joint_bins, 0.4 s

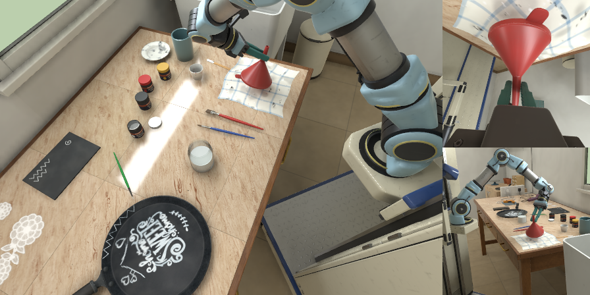R joints 42 41 -19 96 -28 82 -45, 294 -573 130, -79 8 -61, -6 -100 -6, 17. Torso joints 557. Camera 652 12 683, -16 -49 -86, -93 37 -4

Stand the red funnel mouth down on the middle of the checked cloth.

115 159 119 113 118 154 150 38 128
